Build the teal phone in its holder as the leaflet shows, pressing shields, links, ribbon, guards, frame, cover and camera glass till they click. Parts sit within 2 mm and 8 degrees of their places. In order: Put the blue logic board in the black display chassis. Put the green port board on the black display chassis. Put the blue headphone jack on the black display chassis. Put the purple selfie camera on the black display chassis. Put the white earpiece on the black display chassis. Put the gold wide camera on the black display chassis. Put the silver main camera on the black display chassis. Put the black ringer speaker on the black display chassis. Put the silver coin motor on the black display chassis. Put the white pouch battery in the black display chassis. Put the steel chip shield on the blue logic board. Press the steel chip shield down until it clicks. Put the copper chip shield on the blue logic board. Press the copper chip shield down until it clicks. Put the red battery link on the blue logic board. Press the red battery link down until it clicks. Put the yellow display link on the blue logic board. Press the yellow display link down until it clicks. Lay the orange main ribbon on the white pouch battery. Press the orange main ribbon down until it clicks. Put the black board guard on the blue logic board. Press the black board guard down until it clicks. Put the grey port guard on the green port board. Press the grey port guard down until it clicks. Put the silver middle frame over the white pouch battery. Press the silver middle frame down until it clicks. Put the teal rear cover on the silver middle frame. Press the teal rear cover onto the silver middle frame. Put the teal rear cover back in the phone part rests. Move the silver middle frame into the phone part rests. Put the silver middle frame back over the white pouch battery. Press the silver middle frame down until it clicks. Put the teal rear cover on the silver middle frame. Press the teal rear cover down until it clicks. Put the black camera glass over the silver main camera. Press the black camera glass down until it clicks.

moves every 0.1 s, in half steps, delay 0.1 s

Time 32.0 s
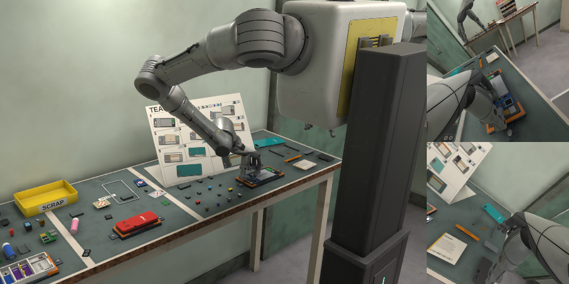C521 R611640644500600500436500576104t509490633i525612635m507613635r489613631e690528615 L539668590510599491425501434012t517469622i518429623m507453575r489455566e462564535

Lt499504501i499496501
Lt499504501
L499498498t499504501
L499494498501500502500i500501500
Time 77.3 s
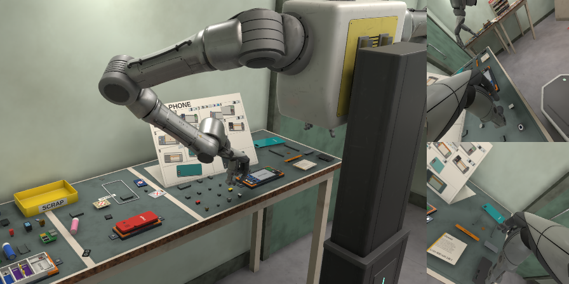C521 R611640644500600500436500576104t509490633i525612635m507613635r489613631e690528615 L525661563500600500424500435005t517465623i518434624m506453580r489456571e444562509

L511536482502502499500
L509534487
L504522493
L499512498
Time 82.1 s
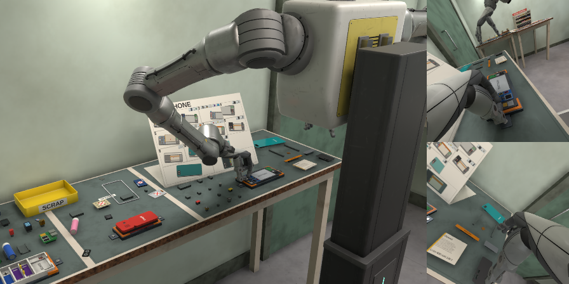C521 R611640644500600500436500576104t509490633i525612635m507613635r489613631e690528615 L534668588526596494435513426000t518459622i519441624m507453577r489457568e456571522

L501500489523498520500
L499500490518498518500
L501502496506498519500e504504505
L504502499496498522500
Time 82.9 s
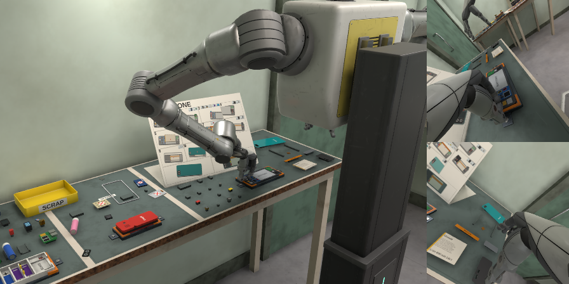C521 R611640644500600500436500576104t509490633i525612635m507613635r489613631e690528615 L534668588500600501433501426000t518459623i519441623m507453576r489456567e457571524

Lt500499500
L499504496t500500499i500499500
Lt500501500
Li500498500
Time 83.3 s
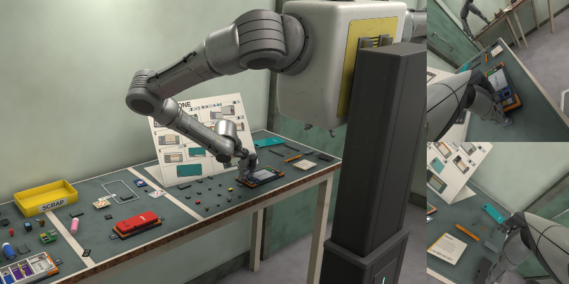C521 R611639644500600500436500576104t509490633i525612635m507613635r489613631e690528615 L534668588500600501433501426000t518460622i520441623m507453576r489456567e457571524

Lt500502501
Lt499504501i499495501
Lt499506500i499494501
Lt499507501i499493502
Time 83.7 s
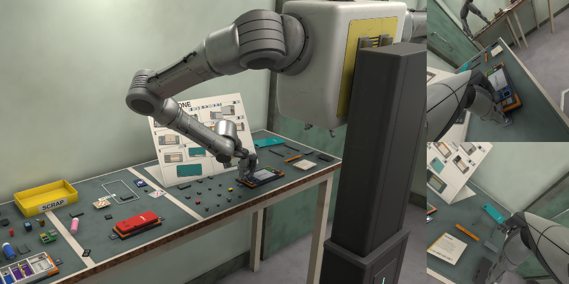C521 R611639644500600500436500576104t509490633i525612635m507613635r489613631e690528615 L534668587500600501433501426000t518461622i519439622m507453576r489456567e457571524

Lt499506501i498493502
L499500496
L499494498i498494502
L499486498
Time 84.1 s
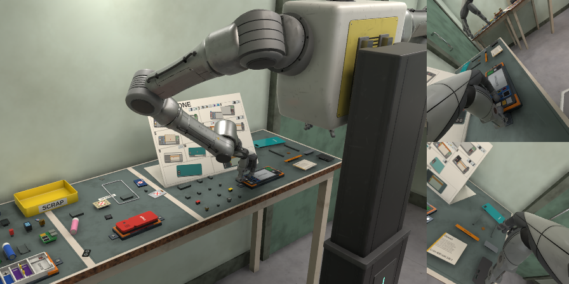C521 R611639644500600500436500576104t509490633i525612635m507613635r489613631e690528615 L534668587500600501433501426007t517467622i518434623m507453576r489456567e457571524

L498474501t500498500
L494466502i500502500m500500502r500501502
L493464504498500501500t500497500r500501503
L491470505m500500502r500501503e494458521
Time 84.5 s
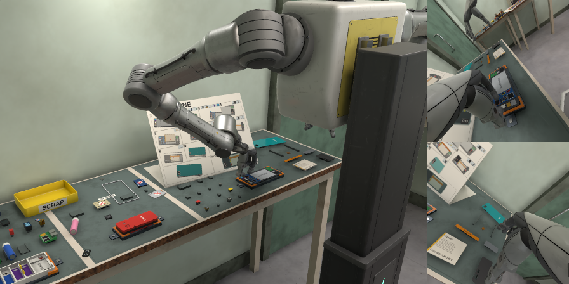C521 R611639644500600500436500576104t509490633i525612635m507613635r489613631e690528615 L533662588500600500433500426006t517465623i518433624m507453577r489456569e455566525

L493478504m500500502r500500502
L494486502499500498500m500500502
Lm500500502r500500501
L499496498
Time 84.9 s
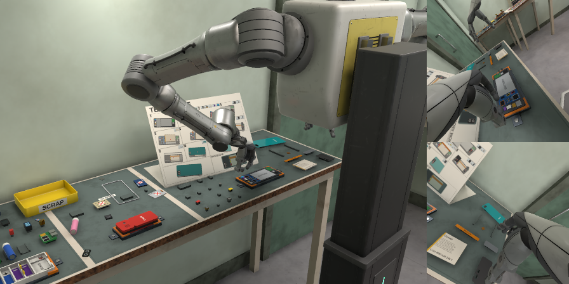C521 R611640644500600500436500576104t509490633i525612635m507613635r489613631e690528615 L532659589500600500433500426004t517464623i518434624m507453579r489456571e454562527

hold
hold
hold
L487500479500502500500t500501500i500499500
L471500454500504500500
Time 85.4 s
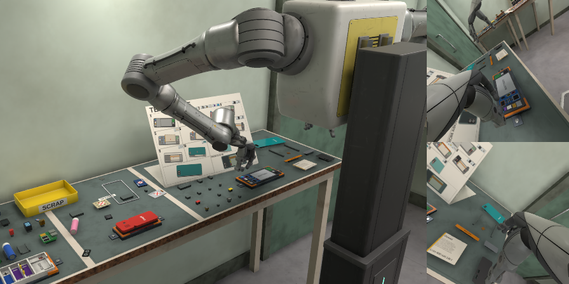C521 R611640644500600500436500576104t509490633i525612635m507613635r489613631e690528615 L531659588500600500433500426004t517464623i518434624m507453580r489457571e454561526

L453500429500506500500
L442500411500506500500
L436502400500506500500t500501500
L436502400500508500500
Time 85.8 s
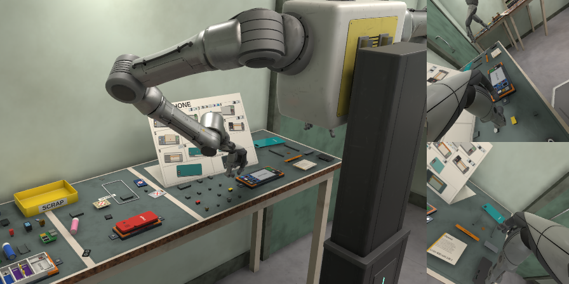C521 R611639644500600500436500576104t509490633i525612635m507613635r489613631e690528615 L520659572500600500430500429006t517465623i518433624m507453580r489457571e444560510

L437502402500508500500
L437500402500508500500
L437502402499508498500
L438502406498508499500
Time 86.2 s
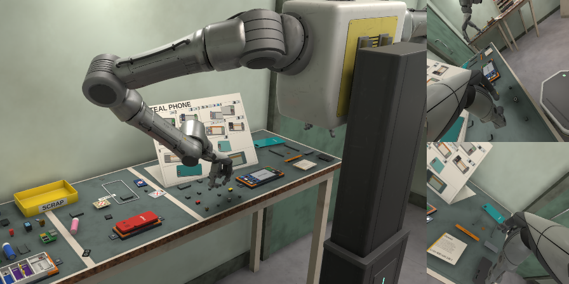C521 R611640644500600500436500576104t509490633i525612635m507613635r489613631e690528615 L506659552500600501426501433006t517465623i518433624m507453580r489457571e437555490

L451502423498506501500
L467500447
L480500468500502500500
L488500483
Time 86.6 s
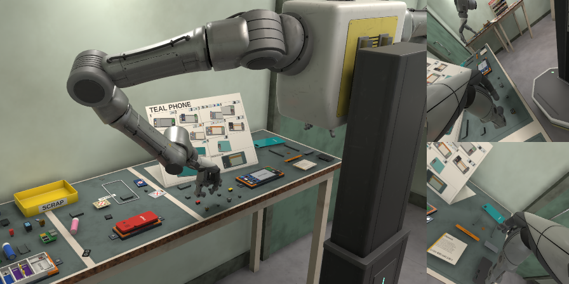C521 R611639644500600500436500576104t509490633i525612635m507613635r489613631e690528615 L499660541500600501424501435006t517466623i518433624m507453580r489457571e434551479

L493500490
L496500493
hold
hold
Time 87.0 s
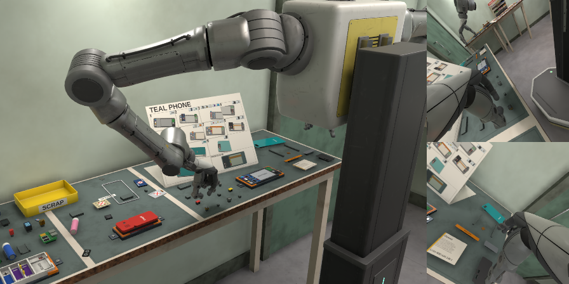C521 R611639644500600500436500576104t509490633i525612635m507613635r489613631e690528615 L497660539500600500424500435006t517466623i518433624m507453580r489457571e434551477

L501498498
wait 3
L503508495500506500500
L507518489500512500500
L510530486500516500500
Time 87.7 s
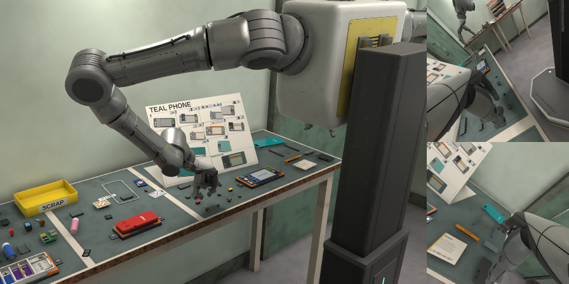C521 R611639644500600500436500576104t509490633i525612635m507613635r489613631e690528615 L498661539500600500421500438006t517466623i518433624m507453580r489457571e434551479

L510536486500518500500
L507534489
L503524495
L501514498500502500500
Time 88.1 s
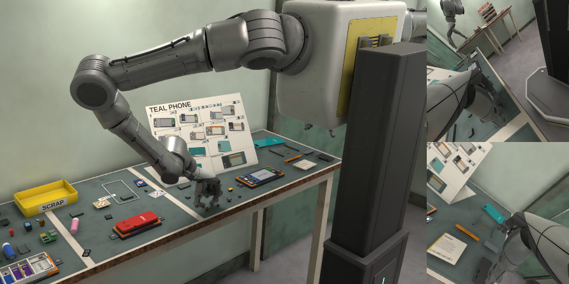C521 R611640644500600500436500576104t509490633i525612635m507613635r489613631e690528615 L500668537500600500417500445006t517466623i518433624m507453580r489457571e436556482

L499508498
hold
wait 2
Lt501496500i501504500
Lt501494500i501506500
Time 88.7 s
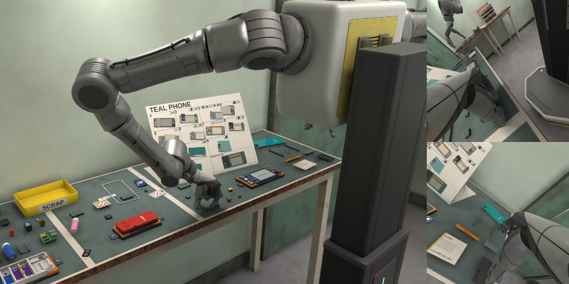C521 R611639644500600500436500576104t509490633i525612635m507613635r489613631e690528615 L500669537500600500416500446006t517465623i518433624m507453580r489457571e436556482

hold
Lt501494500i500506500
Lt501494500i500506500
Lt500498499i500503498
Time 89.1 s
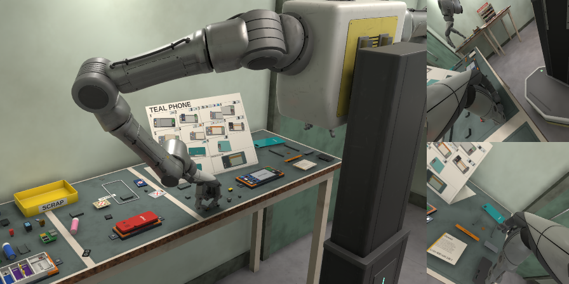C521 R611639644500600500436500576104t509490633i525612635m507613635r489613631e690528615 L500669537500600500416500445000t518460623i519438625m507453580r489457571e436556482

L501498498t500498498m500500498r500500498
L501496498m500500497r500500497
L499492498t500498499i500501499
L499484498
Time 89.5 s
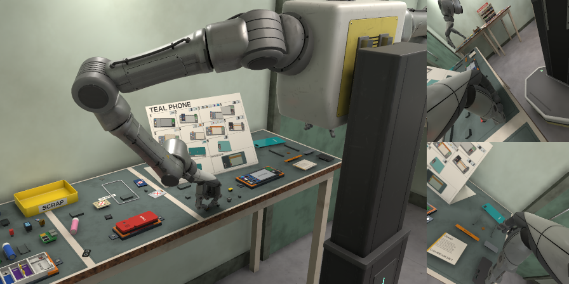C521 R611640644500600500436500576104t509490633i525612635m507613635r489613631e690528615 L500669537500600500416500445000t518460622i519439623m507453578r489457569e436556482

L501478498
L502470501499498496500
L513472517498496492500
L528480537497494490500
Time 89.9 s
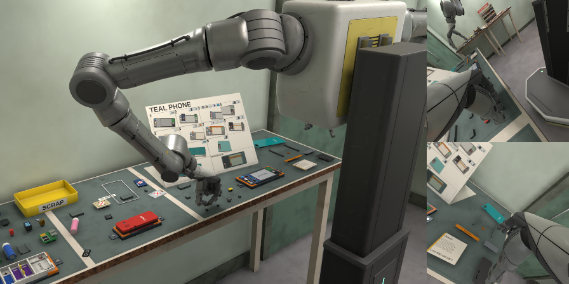C521 R611639644500600500436500576104t509490633i525612635m507613635r489613631e690528615 L500664538502600500417501445000t518459622i519439623m507453577r489457568e435552484

L545490559496492489500
L556496575496490487500
L564498585495488485500
L566498586495486485500m500500499r500499499
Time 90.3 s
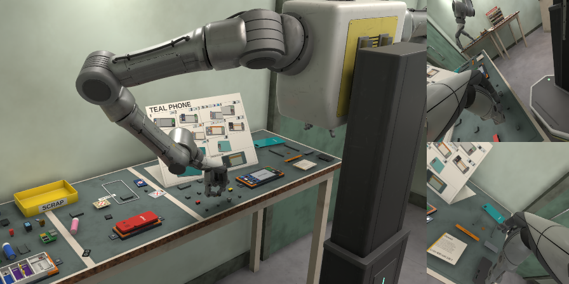C521 R611640644500600500436500576104t509490633i525612635m507613635r489613631e690528615 L512662553512599496421507439000t518459622i519439623m507453577r489457568e438557496

L566498585495486485500
L565500583495488485500
L566500585495488485500
L564498587495486485500
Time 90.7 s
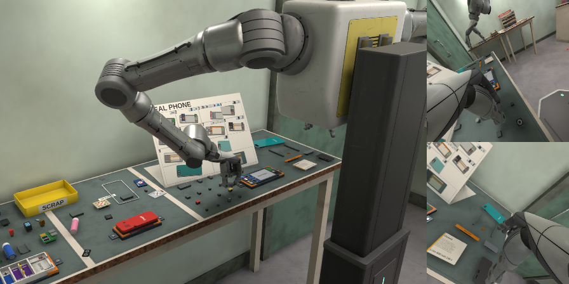C521 R611639644500600500436500576104t509490633i525612635m507613635r489613631e690528615 L524662568522597493427512432000t518459622i519439623m507453576r489456568e446563511

L556498575496488487500
L542500554497492490500
L524502532498494494500
L513504515499496496500
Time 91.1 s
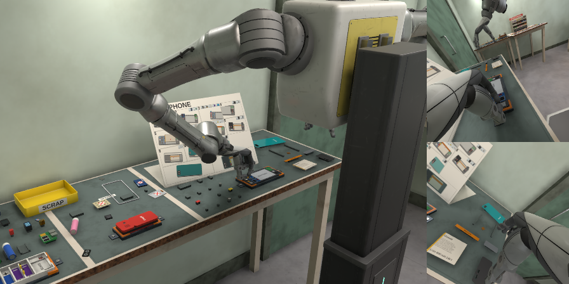C521 R611640644500600500436500576104t509490633i525612635m507613635r489613631e690528615 L536662583531595491433514427000t518459622i519439623m507453576r489456567e453567521

L506504505
L502504499
L499502498502500499500
hold
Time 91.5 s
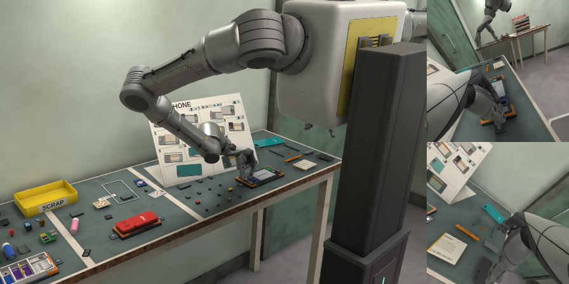C521 R611639644500600500436500576104t509490633i525612635m507613635r489613631e690528615 L537663584532594491434515426000t518459622i519439623m507453576r489456567e454569521

hold
hold
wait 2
L501506498498500501500
L502514499499500502500
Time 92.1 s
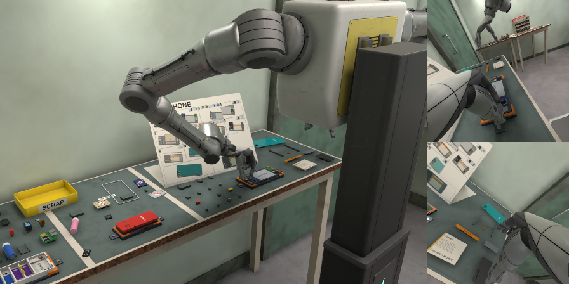C521 R611639644500600500436500576104t509490633i525612635m507613635r489613631e690528615 L537664584532594491434515426000t518459622i519439623m507453576r489456567e454569521

L502516499
L499512498
L499508496
L499506496
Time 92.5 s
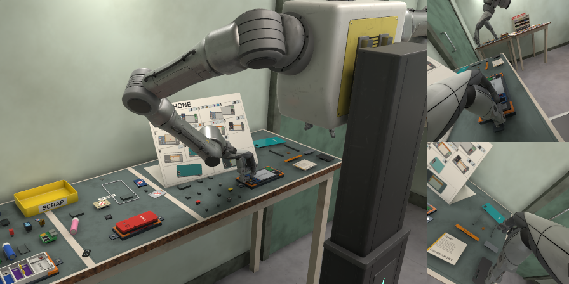C521 R611640644500600500436500576104t509490633i525612635m507613635r489613631e690528615 L537667584531595491434514426000t518459622i519439623m507453576r489456567e456571522

L498504499
L496500501501500502500
L498500499511500509500
L503500495522498518500
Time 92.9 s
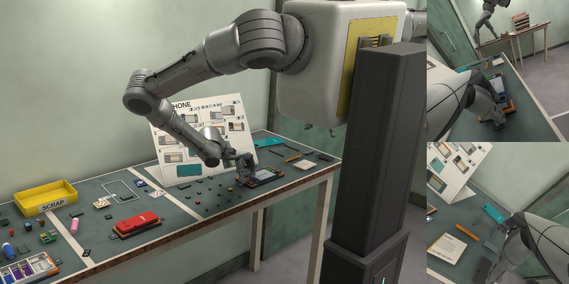C521 R611640644500600500436500576104t509490633i525612635m507613635r489613631e690528615 L536668585529595493434515426000t518459622i519439623m507453576r489456567e456572520

L503500491523498520500
L501500489518498518500e501528468
L501502496506498519500e504500507
L504502499496500522500
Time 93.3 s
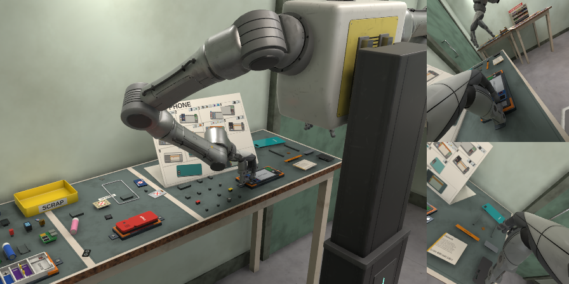C521 R611639644500600500436500576104t509490633i525612635m507613635r489613631e690528615 L536668584516599505433514427000t518459622i519438624m507453576r489456567e455578514

L507502502492500521500
L504502501491500519500
hold
Lt499498499
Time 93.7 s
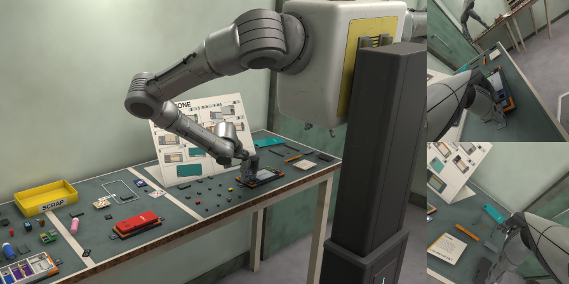C521 R611640644500600500436500576104t509490633i525612635m507613635r489613631e690528615 L536668585503600500432502427000t518460622i519439623m507453576r489456567e457572523

Lt500499499i500500501
Lt500500499i500499500
Lt500501500
Lt500501500i500498500
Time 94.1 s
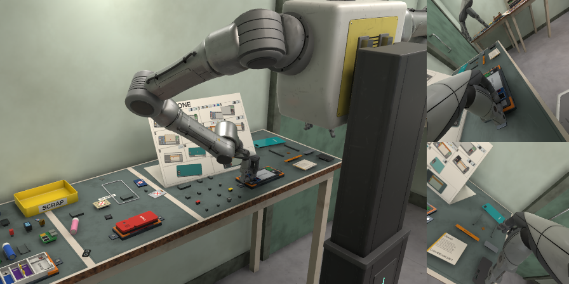C521 R611639644500600500436500576104t509490633i525612635m507613635r489613631e690528615 L536668585503600500432502427000t518460622i519439622m507453576r489456567e457572523

Lt500502501
Lt499503501i499496501
hold
Li499496501
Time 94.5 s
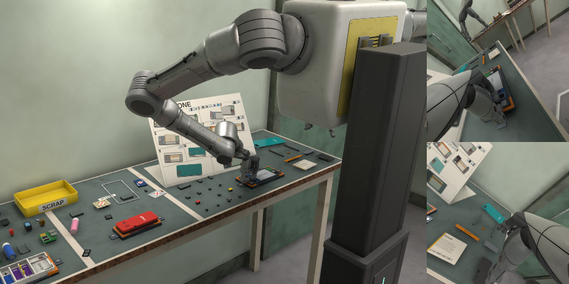C521 R611639644500600500436500576104t509490633i525612635m507613635r489613631e690528615 L536668585503600500432502427000t518461622i519438622m507453576r489456567e457572523

L499494496501500502500t499503500i499496501
L499484496i499496502
L498472501501500502500
L495466506i500501500m500500502r500501502
